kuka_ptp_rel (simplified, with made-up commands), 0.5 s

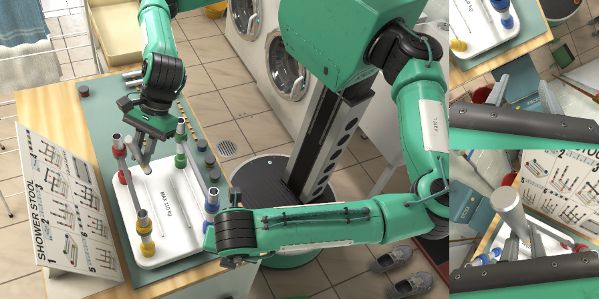R joints 85 11 -78 79 -116 77 -138, 723 70 1179, 44 22 -87, 44 -90 0, 18. L joints 86 48 -90 77 102 -91 -108, 651 343 1090, -19 -18 -97, -69 72 0, 50. Torso joints 776. Base. Camera 921 592 1906, -41 -48 -78, -82 56 8

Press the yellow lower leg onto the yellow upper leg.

R: PTP_REL {A1 -1.89, A2 -6.18, A3 -1.03, A4 -8.02, A5 -7.36, A6 -14.89, A7 -4.22}
R: GRIP(0.0)
L: PTP_REL {A1 -0.83, A2 2.95, A3 1.40, A4 0.13, A5 2.53, A6 0.19, A7 5.94}
SET_torso({t1 2.3})
